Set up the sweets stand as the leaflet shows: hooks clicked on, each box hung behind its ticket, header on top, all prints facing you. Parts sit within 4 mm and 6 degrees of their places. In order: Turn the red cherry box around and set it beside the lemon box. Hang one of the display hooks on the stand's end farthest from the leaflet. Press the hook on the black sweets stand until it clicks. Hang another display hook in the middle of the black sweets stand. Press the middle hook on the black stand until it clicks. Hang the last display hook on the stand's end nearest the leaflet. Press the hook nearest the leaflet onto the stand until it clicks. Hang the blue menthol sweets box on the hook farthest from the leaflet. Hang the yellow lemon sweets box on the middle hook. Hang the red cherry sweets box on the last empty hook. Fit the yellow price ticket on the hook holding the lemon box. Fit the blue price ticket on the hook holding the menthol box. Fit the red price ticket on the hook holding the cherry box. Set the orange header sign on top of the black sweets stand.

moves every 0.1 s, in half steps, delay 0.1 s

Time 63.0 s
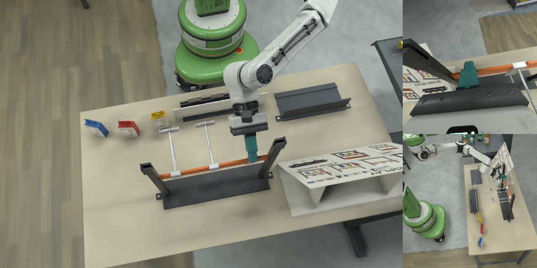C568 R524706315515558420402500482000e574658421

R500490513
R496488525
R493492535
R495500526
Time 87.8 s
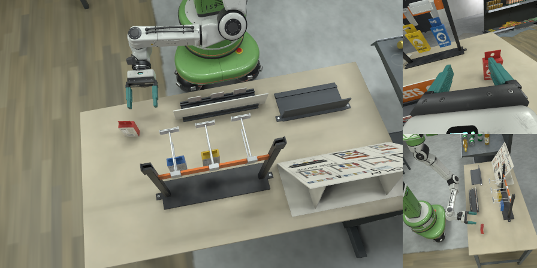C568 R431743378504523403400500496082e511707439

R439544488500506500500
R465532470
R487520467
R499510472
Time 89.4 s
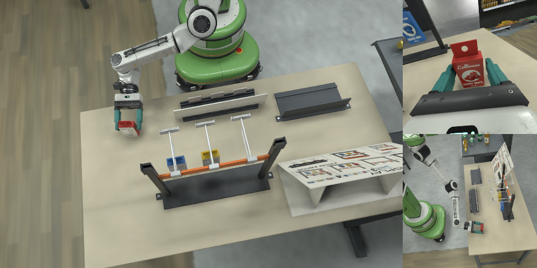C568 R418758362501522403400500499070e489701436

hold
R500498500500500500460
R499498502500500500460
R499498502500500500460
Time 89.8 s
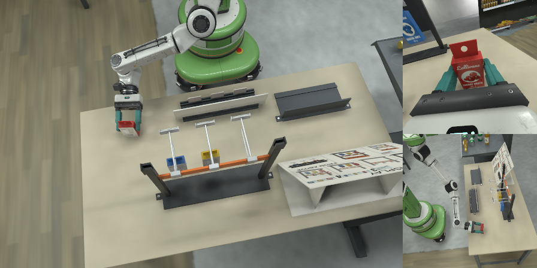C568 R418758362501523403400500499057e488700436

R500500500500500500490
R502500501500500500490
R502500501500500500490
R500500500500500500490
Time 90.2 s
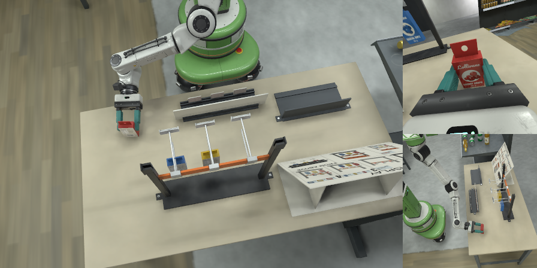C568 R418758362501523403400500499054e489701436

hold
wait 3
R504472501
R514446498
R545442497499496502500e575510487
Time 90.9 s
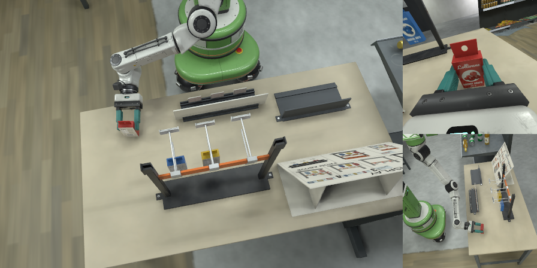C568 R418756362501523403400500499054e490701435

R578456500e595518497
R600470498498494499500e605520507
R606480496498494499500
R605486497500494500500
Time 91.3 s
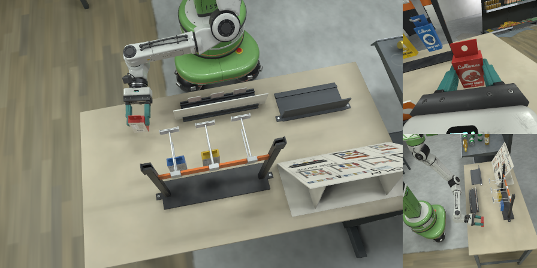C568 R433746362503523403400500497054e510704434

R608486497500494500500
R608486497498494499500
R606486496498494499500
R606486496500494500500
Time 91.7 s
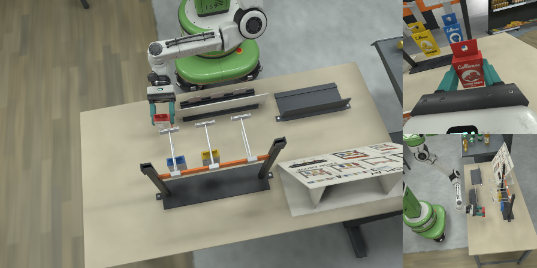C568 R456743361507522403400500493054e531705438

R608486497500494500500
R608486497500494500500
R608486497500494500500
R609486496500494500500
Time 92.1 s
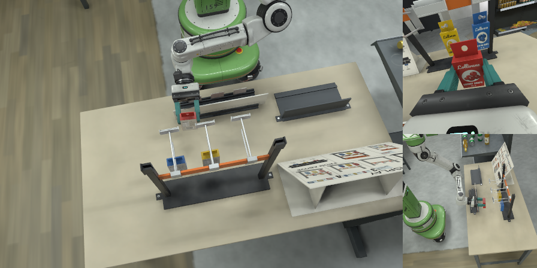C568 R479740361510522403401500489054e551700440

R609486496500494500500
R608486494500494500500
R603486491500494500500
R589488473498494499500
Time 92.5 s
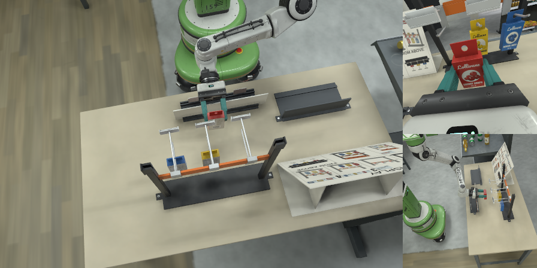C568 R502737360514523404401500485054e568692444

R569492452
R542494449501498498500
R519496462
R505498476
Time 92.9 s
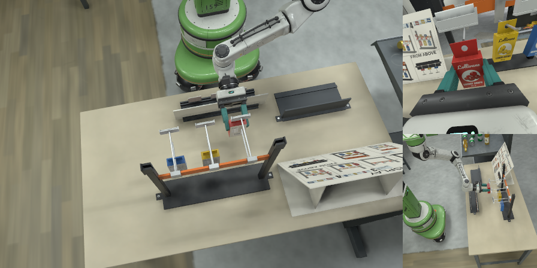C568 R517735351517522404402500482054e575685444

R504500485
hold
hold
hold
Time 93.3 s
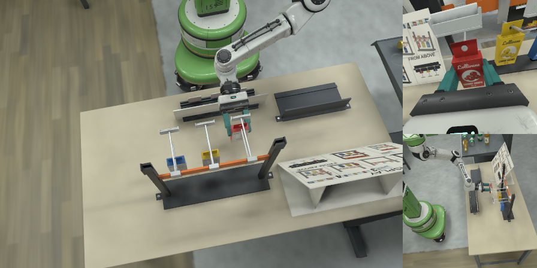C568 R518735347517523404402500482054e575684442

R501498496498498499500
R502498491498496499500
R504498485
R505498481
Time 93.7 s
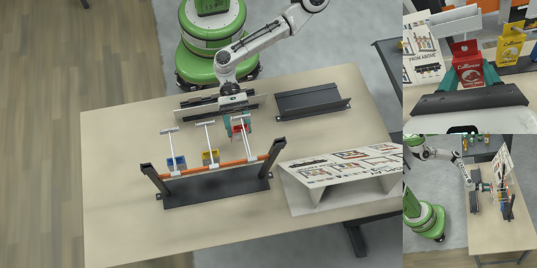C568 R519735346519522404402501481054e574685441

R505502476
R505506471
R506504462
R507502458
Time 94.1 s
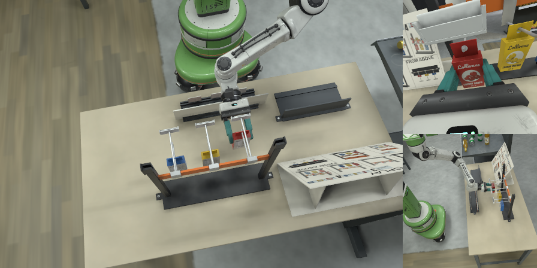C568 R520736340519522404402501481054e572684439

R509500459
R507500465
R503500477
R501502488500500500519
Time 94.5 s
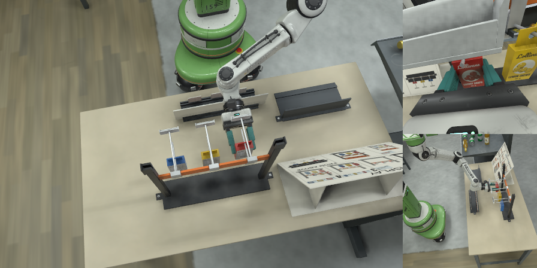C568 R521736332519522404402501481054e569683435

R501502496
hold
hold
hold
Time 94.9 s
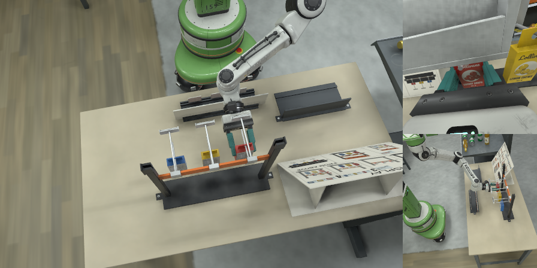C568 R521737331519522404402501481058e569683434

hold
hold
hold
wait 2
R495498529
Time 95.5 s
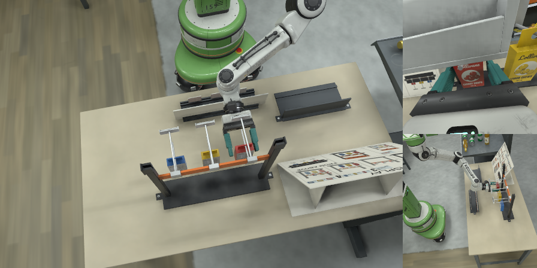C568 R521737331519522404402501481073e569683434

R489498560
R486494585
R483490598500500500495
R485492605504500501500
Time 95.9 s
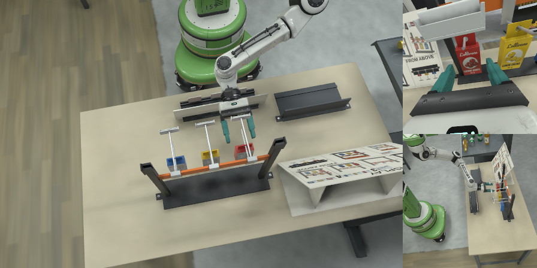C568 R519736345519522404402501481073e572685440

R491496607510500503500
R499506607518500503500
R506514608525500504500
R510522609529500505500
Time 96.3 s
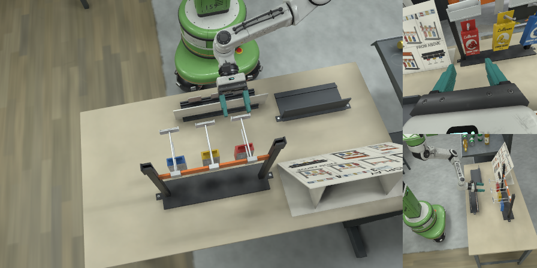C568 R518736368518532407402500481068e580684449

R514524609532500507500e536480545
R514526609532500507500e535480547
R514528607532500507500e531478539
R513544595531500506500e522482530
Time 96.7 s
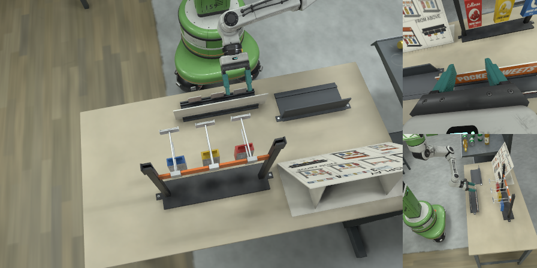C568 R520741392515553417402500482068e588680459

R514556577526500505500e515490524
R512556544518500503500e505500514
R507546513509500502500e496506502
R503530500e493508500
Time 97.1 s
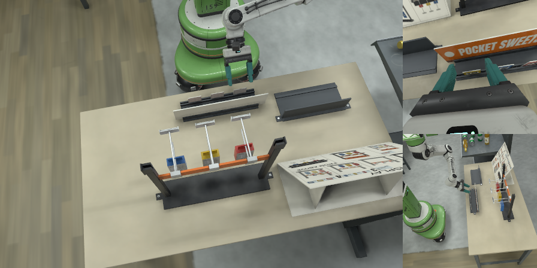C568 R523752405513566426402500482068e591678464

R500518497
hold
hold
hold
